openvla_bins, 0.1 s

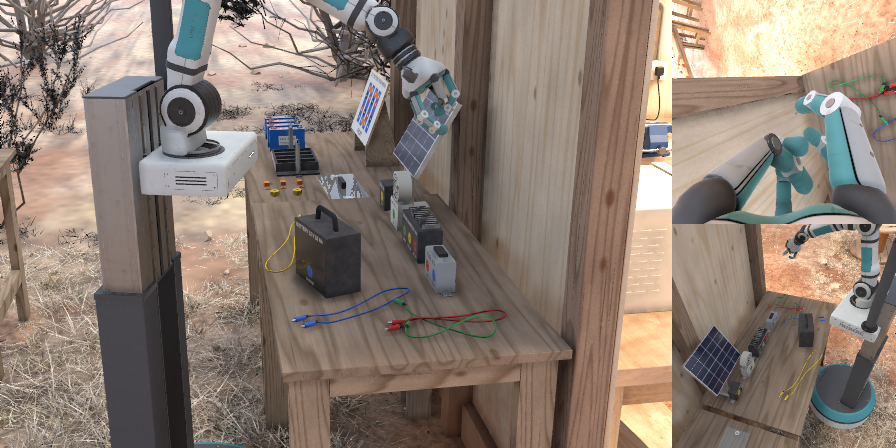R 248 -221 1832, 59 81 -4, -20 19 96, 46, tips 0 31 92, 33 -11 147, 20 28 147, -16 22 108, 15 4 109. Base. Camera 897, -1 -94 -33

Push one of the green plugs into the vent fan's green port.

125 146 141 143 136 134 71 128 128 128 128 128 128 128 128 128 128 128 128 128 128 128 128 128 128
